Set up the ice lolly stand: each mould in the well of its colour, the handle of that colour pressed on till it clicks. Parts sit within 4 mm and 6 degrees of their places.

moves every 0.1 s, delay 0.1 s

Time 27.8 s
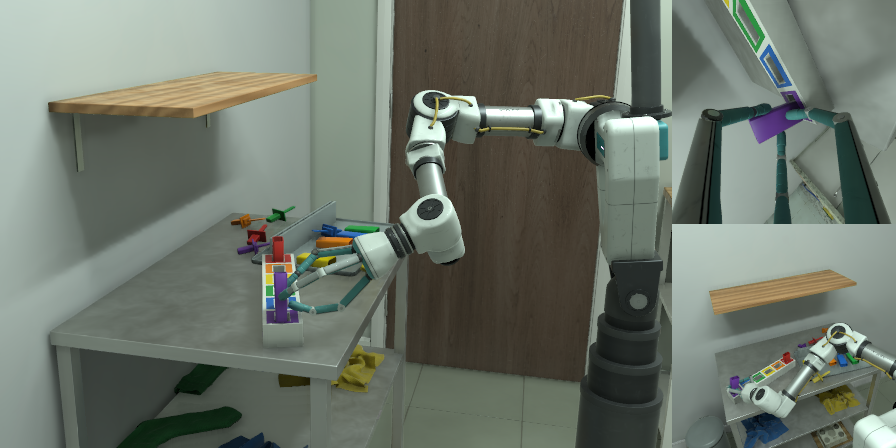C515 R478621568412546489533542416033t500471700i509505695m472510699e549553660

hold
Rm520494495
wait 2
R501502497
R501498498502500499500m520495495
R501494498506499500500
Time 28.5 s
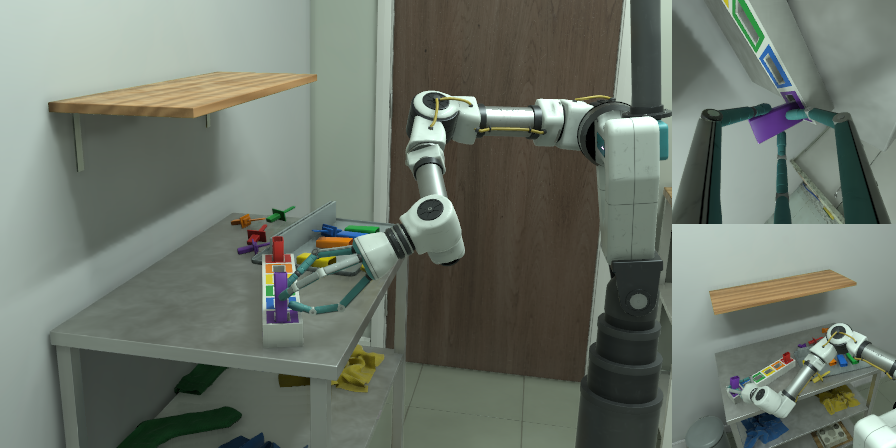C515 R478621568412546489533542416033t500471700i509505695m473511699e549554659

R501491498511499500500
R502491499516498501500e502489488
R503491500519498502500t500511497m518488495e502495487
R503493500518498502500m516485495e501502489
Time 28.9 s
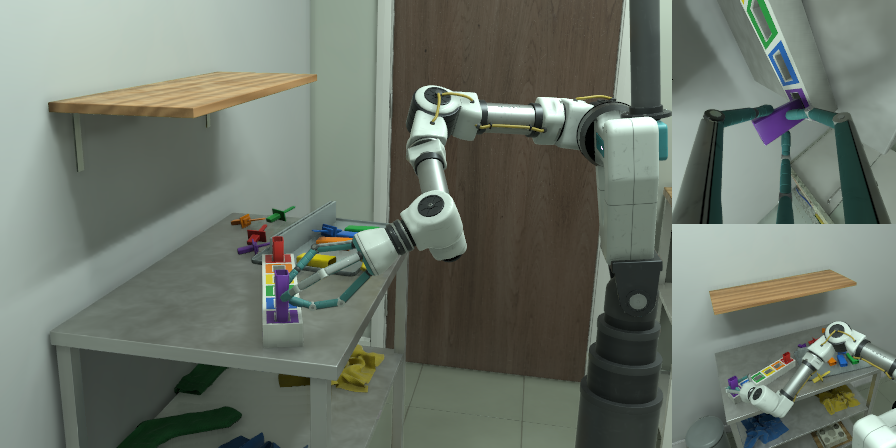C515 R478619567412547493534552421030t500475699i509505695m477518699e549551657

R502495500515498502500e501503491
R502496499510499502500i499500500m510482495e501503494
Re500504496
Rm508481496
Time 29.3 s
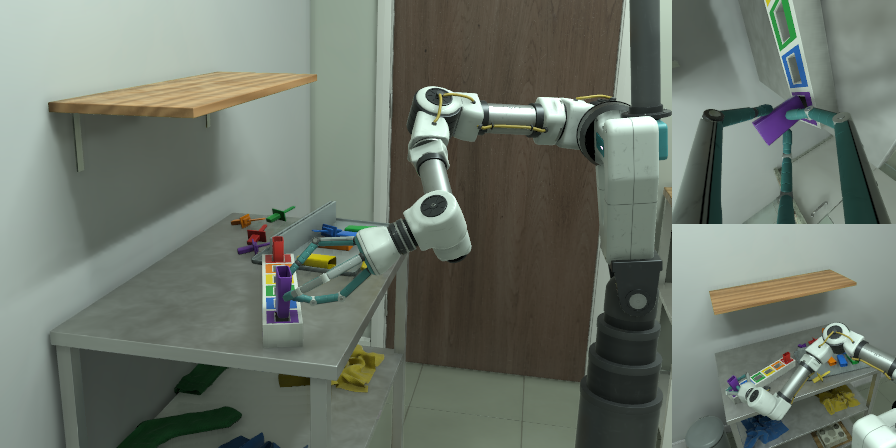C515 R478618568411546498534563430029t500474699i509505695m481518699e550551654

R501499500501500500500
hold
hold
R500499500494503499500
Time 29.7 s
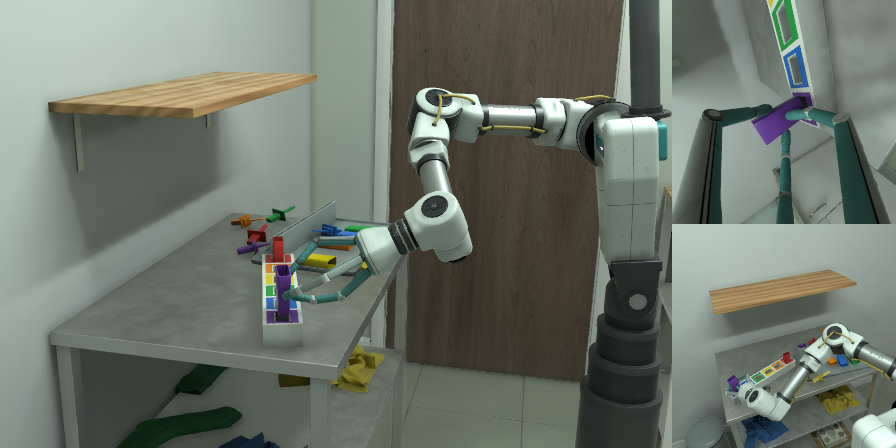C515 R478617568411545499534565432029t500473699i508505695m479516699e550551654

R499499499488506498500
R499498499484508497500
R499498499484507498500m509482495
R500498499488505498500
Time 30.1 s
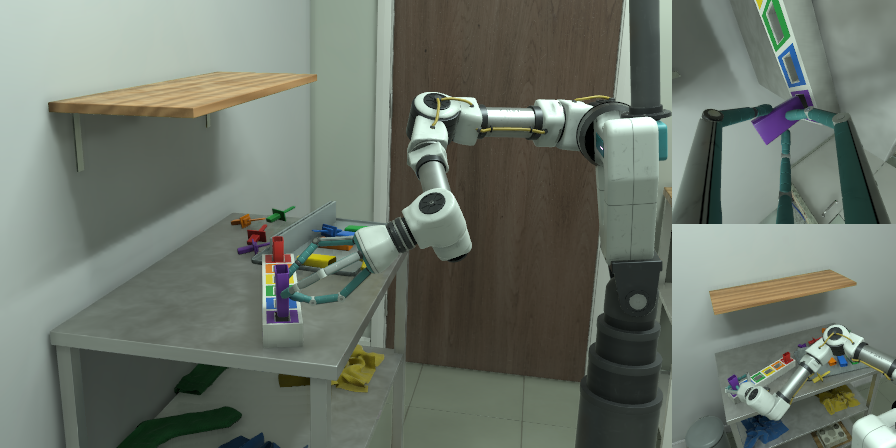C515 R478617568412547499532557424029t500473699i508505695m478516699e549554655

hold
hold
hold
hold
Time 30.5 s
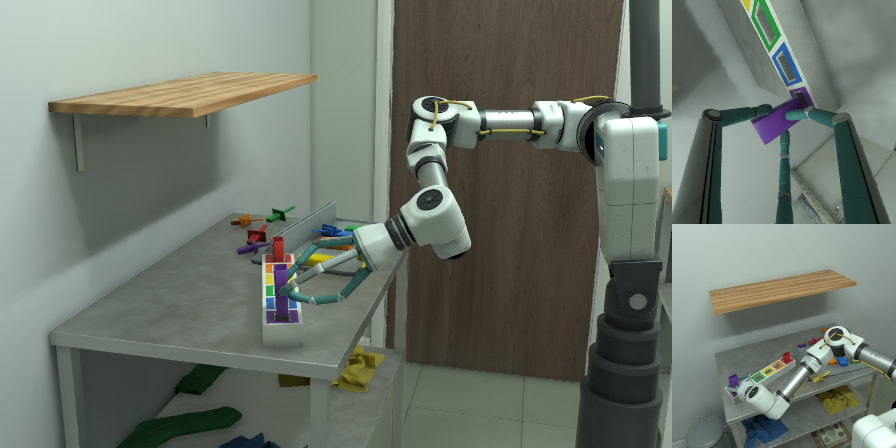C515 R478617568412548498529549418030t500473699i508505695m477515699e549556657

R501501499501499501500
R502504500502498502500
R502507500503497502500
R502510500503497502500
R501512500
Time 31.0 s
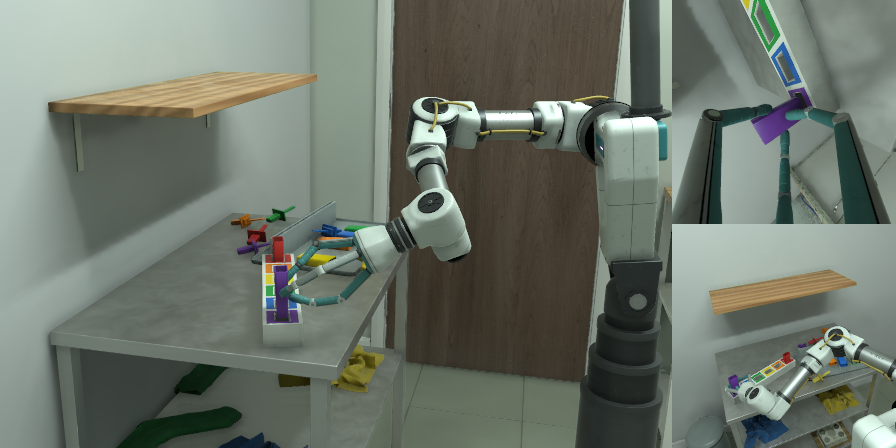C515 R478618568412547497530550419030t500473699i508505695m477515699e549556657

R501513499
R501513499501500499500
R501511499501500497500
R500507499501501493500e501498498
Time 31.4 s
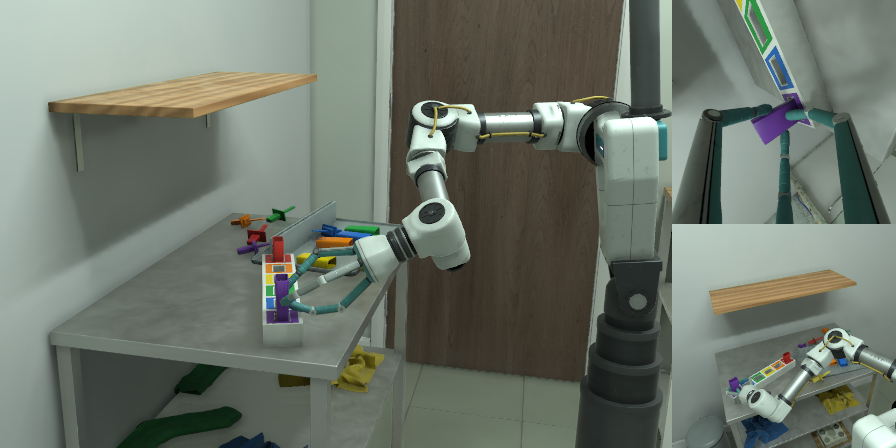C515 R478622568412547496531552420030t500473699i508505695m477515699e549559657

R500503499502501489500
R500500499502501486500
R500499499502501484500
R500497499502502482500
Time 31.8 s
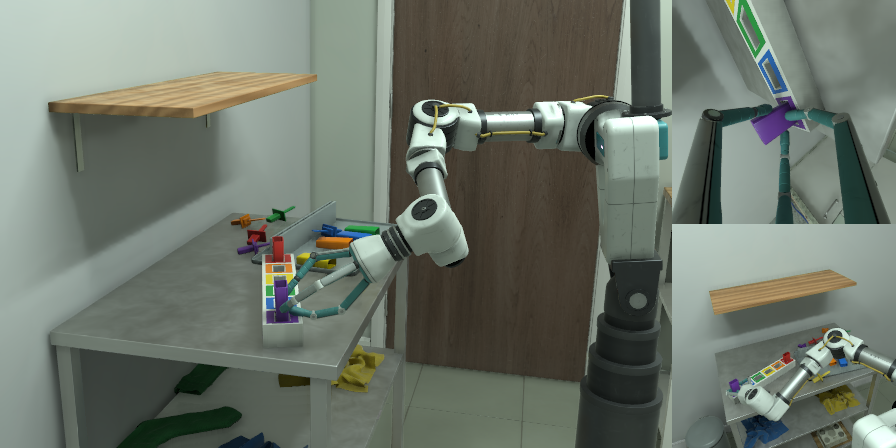C515 R478625568416555498535550421029t500473699i507504695m477515699e549557656

R499496499502502481500
R500496498502502482500
R500497498502502483500
R500498498502502485500
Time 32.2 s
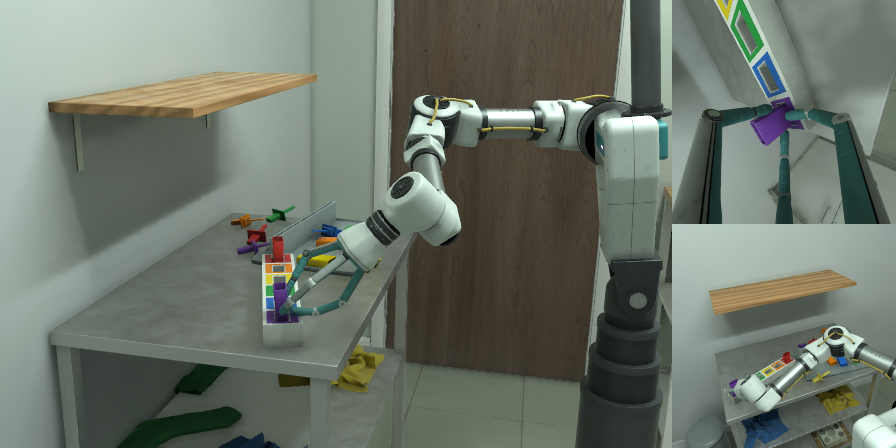C515 R478625568428570501542544421030t500473699i508505695m476515699e549554655

R500498499502501486500
R500499499501501489500
R501499499501501491500
hold
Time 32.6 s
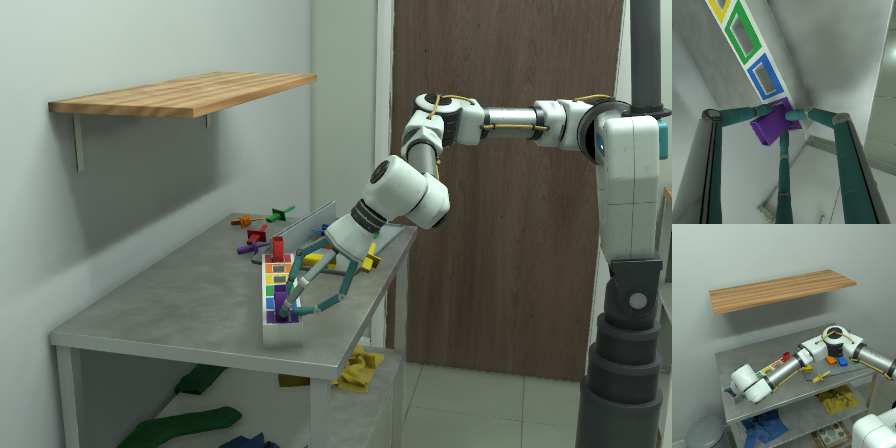C515 R478626568439579503547540421030t500473699i508505695m476515699e550553652

hold
R501499500
hold
hold
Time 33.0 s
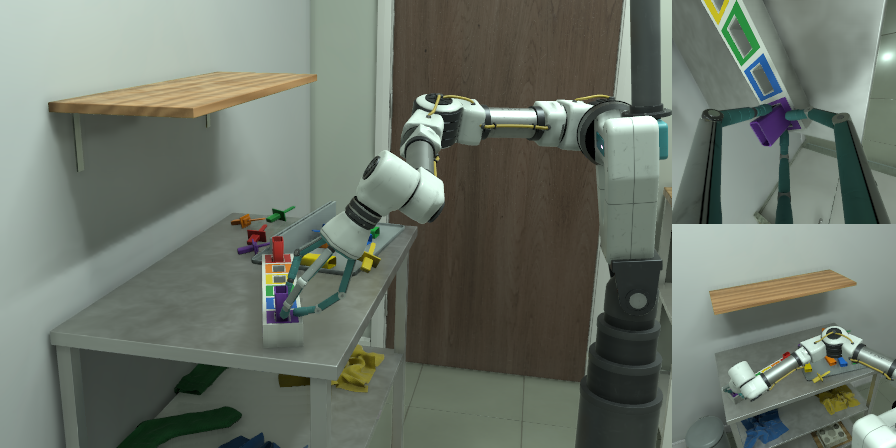C515 R479626568444583504549537421030t500473699i508505695m476514699e550553651

hold
hold
R501499501
hold
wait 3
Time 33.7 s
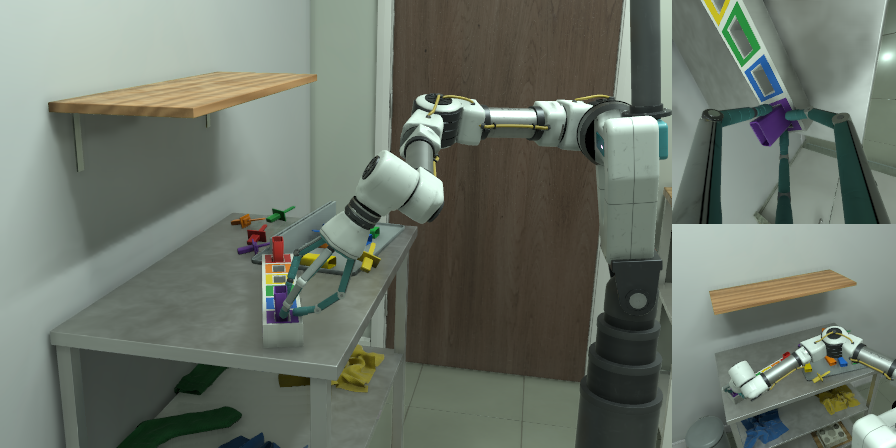C515 R479626568444583504549537421030t500473699i508505695m476514699e550553651

R502500500t500506499m506492498
R502501500t500501500m500500501
R501502500t500499500i501501500m499500500
Rt500498500i502501500m499500500
Rt500498500i503502501m499500499
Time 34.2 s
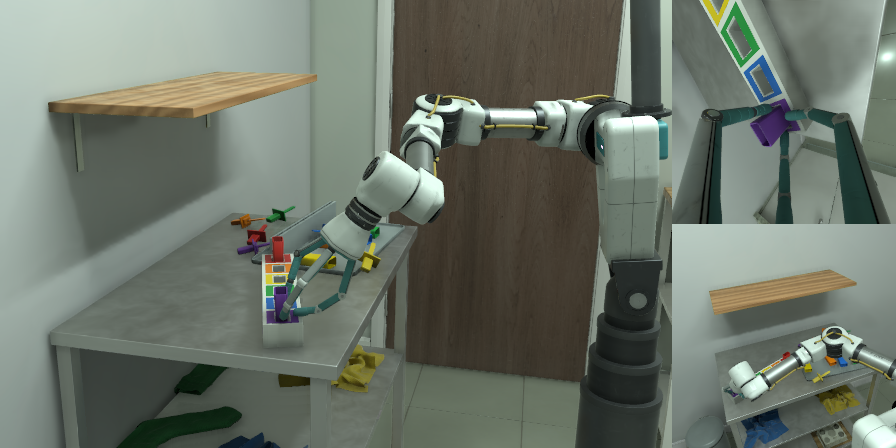C515 R479627568444583504549537421032t500471700i507504694m474516700e550554651

R501499500t500497500i504503501m498501500
R501496500t500495500i516509504m495502500
R502492499t500497500i524514505
R504484499i528516506m499500500
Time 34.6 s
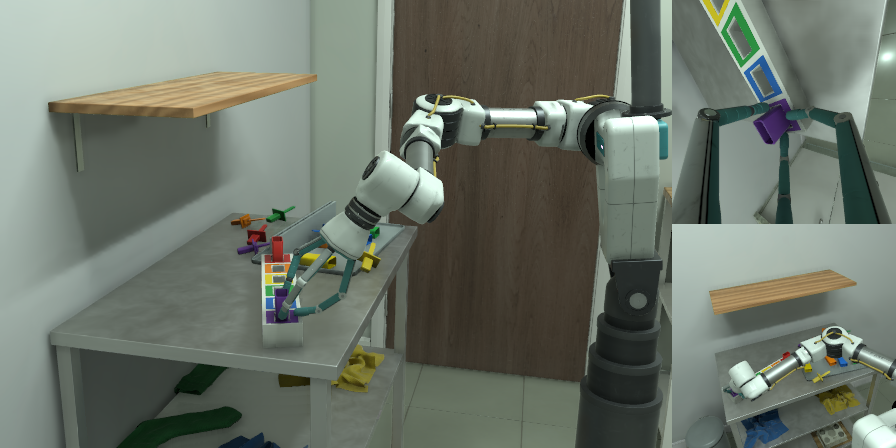C515 R479626568444583504549537421041t500466700i511506695m470517700e550554651

R506478500i527516505e500487502
R509470508499502500500i524514504e500480512
R512463519496506501500i502502501
R515466538489517502500i491495500
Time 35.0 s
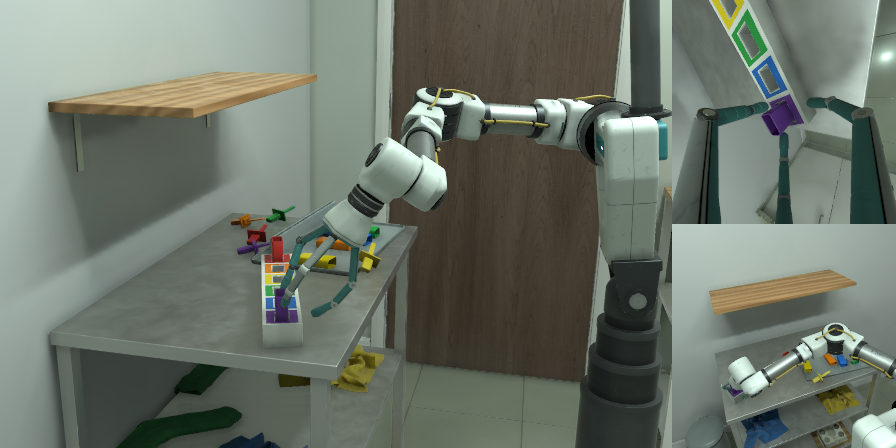C515 R480620569444583504548537420064t500466700i541524700m470517700e550550652

R516474557483528502500i489494499
R515485572480535503500
R515492579479537503500e503508573
R515497581480535503500i499499500e507511574
